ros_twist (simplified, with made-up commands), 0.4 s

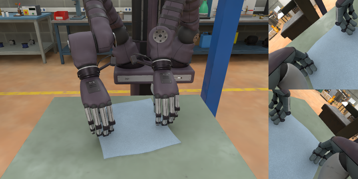R 656 -226 916, 0 0 -100, 91 41 0, 52, tips 15 9 140, 21 75 140, 4 75 141, -12 77 136, -27 79 121. L 615 -50 916, 0 0 -100, -100 -3 0, 52, tips 15 -9 140, 21 -76 140, 4 -75 141, -12 -77 136, -28 -79 121. Camera 1134 -148 1290, -88 3 -47, 4 100 0

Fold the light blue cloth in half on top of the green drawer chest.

right_twist: {linear: {x: 0.000, y: 0.000, z: -0.005}, angular: {x: 0.00, y: 0.00, z: 0.00}}
right_gripper: {position: 0.048}
right_thumb: {thumb_x: 0.001, thumb_y: 0.015, thumb_z: 0.000}
right_index: {index_x: 0.000, index_y: -0.014, index_z: 0.001}
right_middle: {middle_x: 0.000, middle_y: -0.015, middle_z: -0.001}
right_ring: {ring_x: 0.000, ring_y: -0.015, ring_z: 0.000}
right_little: {little_x: 0.000, little_y: -0.014, little_z: 0.000}
left_twist: {linear: {x: 0.000, y: 0.000, z: -0.004}, angular: {x: 0.00, y: 0.00, z: 0.00}}
left_gripper: {position: 0.048}
left_thumb: {thumb_x: 0.001, thumb_y: -0.015, thumb_z: 0.000}
left_index: {index_x: 0.000, index_y: 0.012, index_z: 0.001}
left_middle: {middle_x: 0.000, middle_y: 0.014, middle_z: -0.001}
left_ring: {ring_x: 0.000, ring_y: 0.015, ring_z: 0.000}
left_little: {little_x: 0.000, little_y: 0.014, little_z: 0.000}
